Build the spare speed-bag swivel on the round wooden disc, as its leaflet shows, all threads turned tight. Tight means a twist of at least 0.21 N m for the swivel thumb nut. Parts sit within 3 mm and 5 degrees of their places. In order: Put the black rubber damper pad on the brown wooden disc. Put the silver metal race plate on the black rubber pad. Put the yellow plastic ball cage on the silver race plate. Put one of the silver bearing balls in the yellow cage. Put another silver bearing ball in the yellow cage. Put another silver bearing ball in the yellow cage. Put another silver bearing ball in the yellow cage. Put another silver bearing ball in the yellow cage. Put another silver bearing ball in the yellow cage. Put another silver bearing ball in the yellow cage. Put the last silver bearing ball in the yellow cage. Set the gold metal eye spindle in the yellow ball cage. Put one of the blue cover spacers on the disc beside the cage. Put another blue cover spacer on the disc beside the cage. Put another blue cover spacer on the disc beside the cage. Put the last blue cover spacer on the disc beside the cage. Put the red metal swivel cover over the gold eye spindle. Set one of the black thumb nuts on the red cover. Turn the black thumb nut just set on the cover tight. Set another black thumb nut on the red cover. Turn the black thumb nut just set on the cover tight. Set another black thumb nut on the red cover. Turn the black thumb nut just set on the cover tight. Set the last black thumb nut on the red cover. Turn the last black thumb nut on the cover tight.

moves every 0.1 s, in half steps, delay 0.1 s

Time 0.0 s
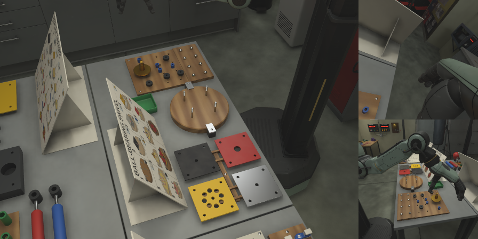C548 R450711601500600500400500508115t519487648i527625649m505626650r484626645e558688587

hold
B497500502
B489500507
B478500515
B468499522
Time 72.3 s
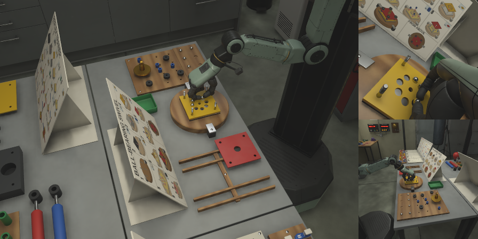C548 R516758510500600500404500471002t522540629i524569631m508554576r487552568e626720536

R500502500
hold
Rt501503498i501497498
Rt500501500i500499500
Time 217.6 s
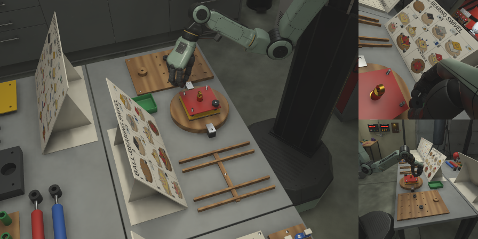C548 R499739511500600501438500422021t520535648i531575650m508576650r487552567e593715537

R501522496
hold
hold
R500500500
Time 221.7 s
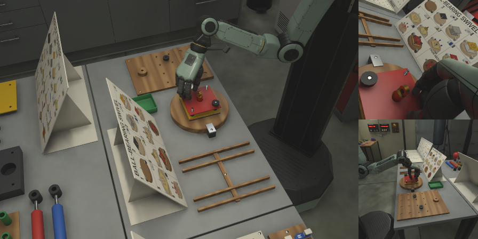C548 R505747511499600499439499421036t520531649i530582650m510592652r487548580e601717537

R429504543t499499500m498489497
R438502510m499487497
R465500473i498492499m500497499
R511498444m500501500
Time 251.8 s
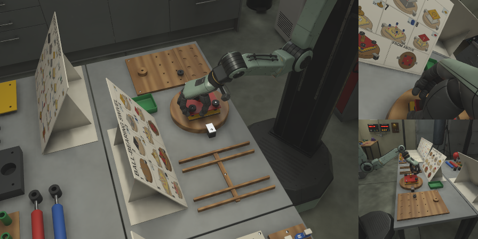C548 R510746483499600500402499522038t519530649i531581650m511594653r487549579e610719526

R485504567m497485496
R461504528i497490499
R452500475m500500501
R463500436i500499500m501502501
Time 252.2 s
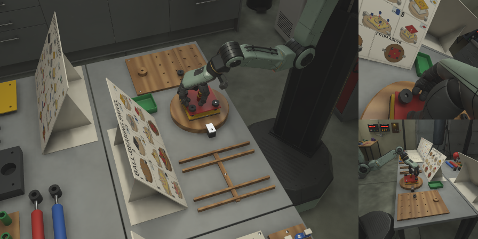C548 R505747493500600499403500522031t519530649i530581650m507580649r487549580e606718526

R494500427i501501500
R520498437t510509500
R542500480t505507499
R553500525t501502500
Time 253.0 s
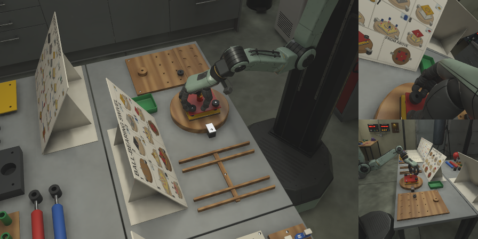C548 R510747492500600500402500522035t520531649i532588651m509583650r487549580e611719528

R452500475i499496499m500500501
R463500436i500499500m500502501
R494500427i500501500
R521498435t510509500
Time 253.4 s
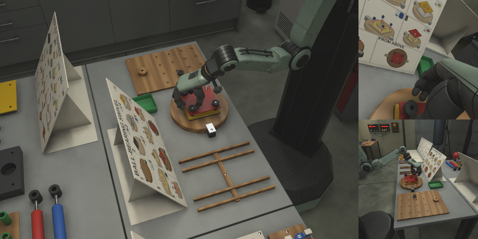C548 R502747486501600500403501522040t512522649i531581650m508581650r487549580e603717523

R542500480t505507500
R552500527t501502500
R535500563
R513504582t499499500m498490498
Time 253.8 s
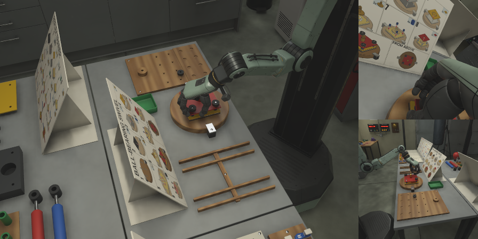C548 R510747483499600500402499522038t520531649i531582650m510595653r487549580e610719526

R485506565m498485496
R461504528i498490499m500495499
R452500475m501500500
R463502436i500499500m501502501
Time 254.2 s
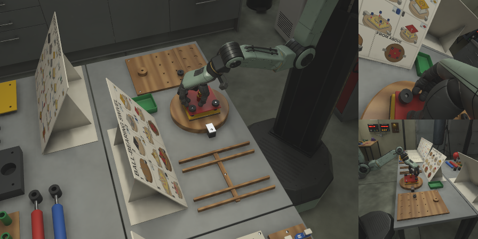C548 R505747493500600499403500522031t520531649i531581650m508580649r487549580e606718526

R493500429i500501500m500502500
R520498437t510509500
R543500478t505508499
R553500525t501502500
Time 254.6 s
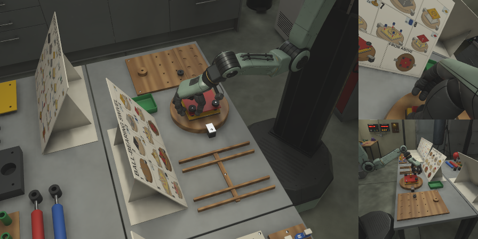C548 R505747480500600500403500522033t520530649i531582650m508582650r487549580e605717523

R535500563
R513504582t499499500m498490498
R485506565m498485497
R460504530i497490498m500495499
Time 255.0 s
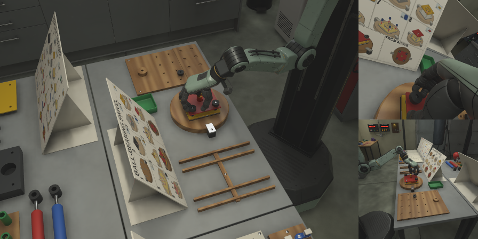C548 R510747492500600500402500522035t520531649i532588651m508583650r487549580e611719529

R452500475i499496499m500499500
R463500436i500499500m500502500
R494500427
R521498435t510509500
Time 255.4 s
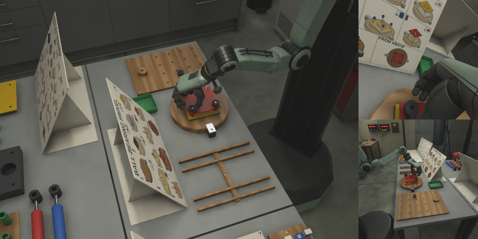C548 R502748486501600500403501522040t512522649i530581650m508581649r487549580e603717523

R542500480t506507499i500501500
R552500527t501502500
R535500563t499500500
R515506583m499490498
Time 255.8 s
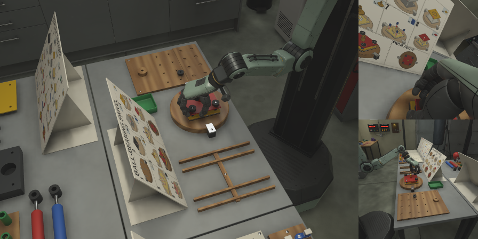C548 R510747483499600500402499522038t521531648i531582650m510595652r487549580e610719526

R485506565i499496499m499485497
R461504528i498489498m500495499
R452500475i499496499m500499500
R462500438i500499500m500502500
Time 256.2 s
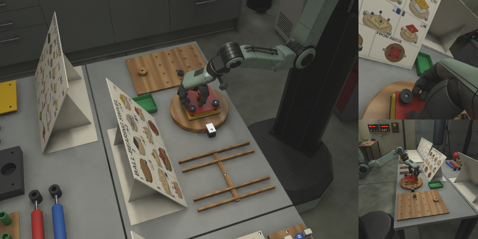C548 R505748493500600499403500522030t519531649i531581649m508580649r487549580e606718526

R492500428t502501500i500501501m500502501
R515498433t511509500
R517500462
Rt501502500
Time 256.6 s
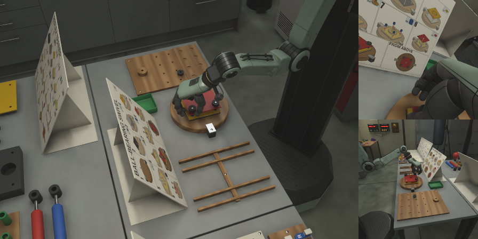C548 R504748479500600500403500522032t520530649i531582650m508582650r487549580e603717521

Rt499500500
hold
hold
R501500498
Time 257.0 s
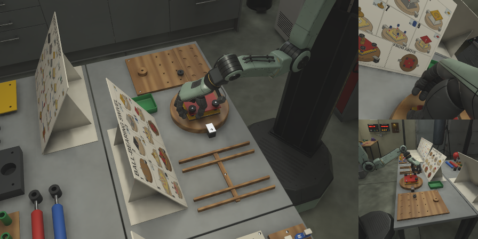C548 R504748479500600500403500523031t520531649i531582650m508582650r487549580e603717521

R516500508
R539500526
R541500550
R524502576m499495498
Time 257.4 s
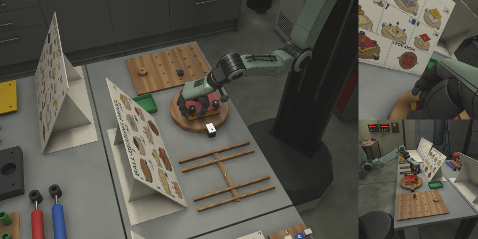C548 R509747482499600499402499522036t520531649i531581650m510591652r487549580e609718526

R499504573m498486496
R472506549i497491498m499490497
R455502500i498492498m500499500
R454500452i500499500
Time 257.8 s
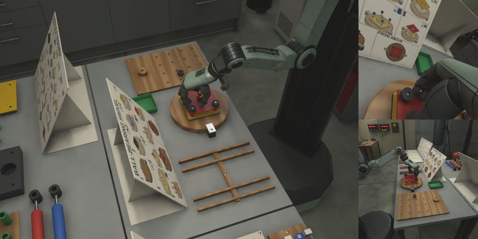C548 R506748494500600499403500522031t520531649i530582650m508579649r487549580e608718527

R476502429
R508498426
R531498454t510510499m500501500
R551500503t503504499
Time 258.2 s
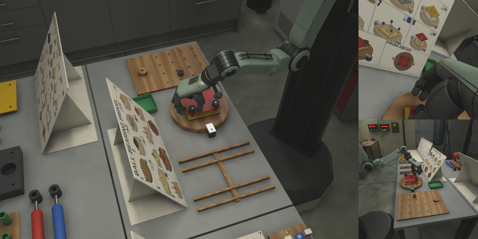C548 R504748480500600500403500522033t519529649i531581650m508581650r487549580e604717522

R546500546t500501500
R526502577
R498506577m498485497
R471506551i497491498m499489497
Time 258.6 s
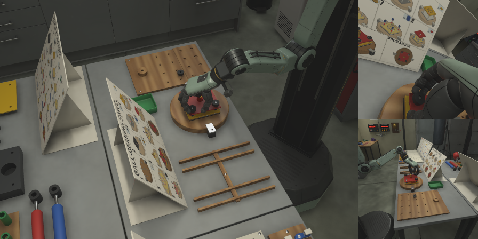C548 R510748490499600500402500522037t520531649i533590651m508585650r487549580e612719529

R455502500i498492498m500498500
R454500452i500499500m500501501
R476500429
R508498426
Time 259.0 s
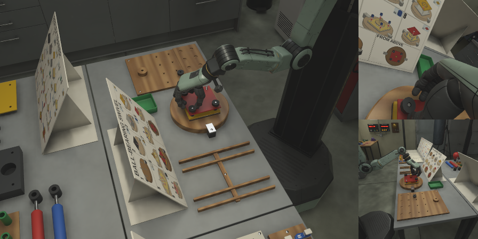C548 R502748488501600500403501523038t510523649i531581650m508581650r487549580e604717524

R531500454t510510499m500501500
R551500503t503504500
R546500546t500501500
R525502579t499499500
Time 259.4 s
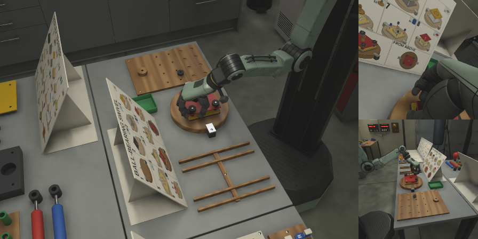C548 R509748481499600500402499522035t521532649i531581650m510591652r487549580e609718526

R500504577m498485497
R471506551i497491498m499490497
R454502501i498492498m500498499
R454500452i499499499m500501500
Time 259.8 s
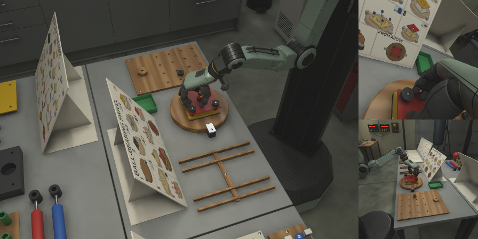C548 R506748494500600499403500522031t520531648i531581650m508580649r487549580e608718527

R476500429i500501500
R508500426
R531498454t510510500
R551500503t503504500
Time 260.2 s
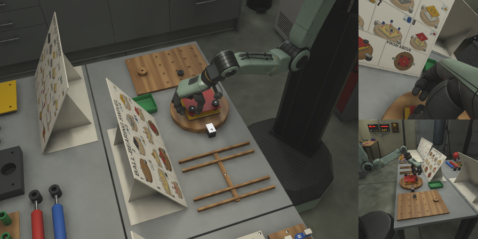C548 R504748480500600500403500522033t519529649i531582649m508581650r487549580e604717522

R546500546t500501500m500501500
R526502577m499496499
R500506577m497486497
R473506554i497491499m499489497
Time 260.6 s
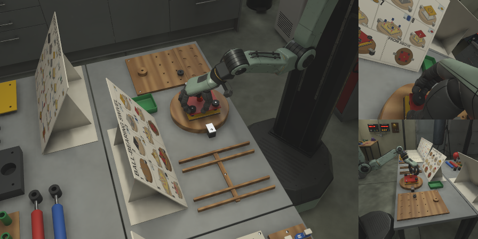C548 R510748489499600499402499521038t520531649i534591651m508585650r487549580e612719529

R455500504i498491499m500498500
R454500454i499498500m501501500
R475502428i500501500
R508500426
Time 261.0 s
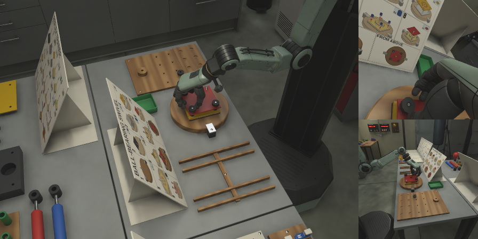C548 R502748488501600500403501523037t508524648i530580650m508581649r487549580e604717524

R533498448t512510500
R549500500t506505500
R545500545t502501500
R525502579t501499500
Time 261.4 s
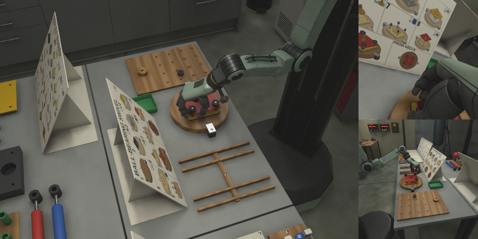C548 R509748481499600500402499522035t520532649i531582650m511589651r487549580e609718525

R500504582
R471504562i498496500m497486497
R457500511i497491499m499496499
R455500457i499498500m500500501
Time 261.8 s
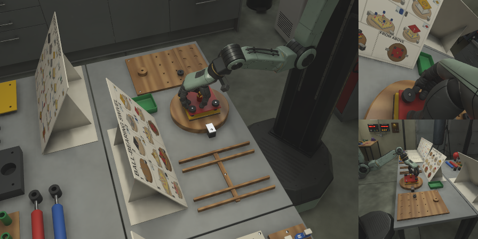C548 R506748494500600499402500522031t520531648i532582650m508581649r487549580e608718527

R478502446502494501500i499500500
R515500472499480502500
R528498494499464502500t511508501
R516498504499448502500t509508500
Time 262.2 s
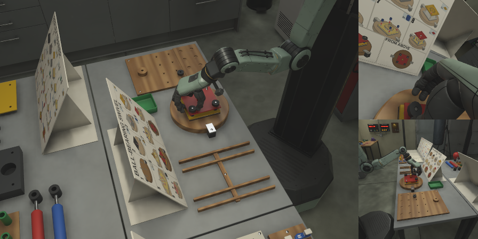C548 R505748487500600500401500511034t517528649i531581650m508581650r487549580e608718527

R503500503498440499500t503503500
R499502502498440499500t501500500
R499502502499444502500t498498500
R502500501499466502500
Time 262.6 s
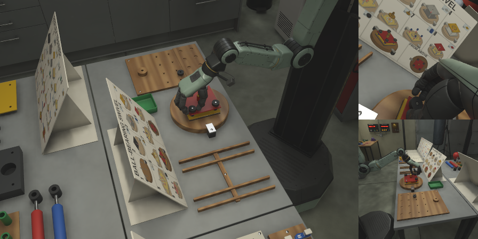C548 R506748487500600500406500467030t521532649i531581650m508581650r487549580e609719530

R501500503498488499500t498498500
Rt499499500
hold
hold
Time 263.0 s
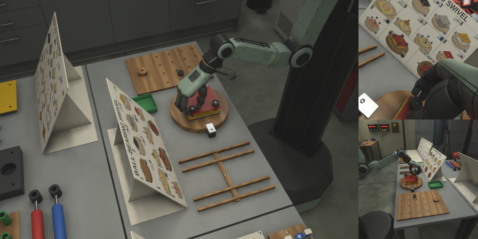C548 R506748487500600500410500457032t520530649i531581650m508581650r487549580e608719530

Rt500502500i500498500m500498500
Rt500505500i500495500m500494500
Rt500505500i500495500
Rt500505500i500495500m500494500
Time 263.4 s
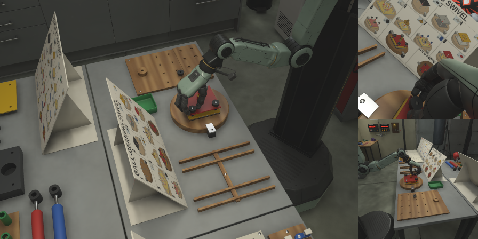C548 R506748487500600500409500458025t520533649i531577650m508577650r487549580e608719530

Rt499500500i500495500
Ri500497500m500499499
Rt501510497i499496498m500494497r500500499
Rt502522494i499492497m499490496r500500496
R502500501500504500500t503530490i498488495m499486494
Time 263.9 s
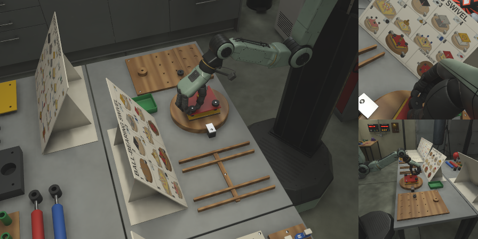C548 R506748487500600500409500458021t520535649i531575650m508575650r487549578e608719530

R501500498500524500500r500500496
R501500498500548500500i498487496m499485494r500500497
R500500500502562501500r500500497
R498500499502566501500t506526491r500500497
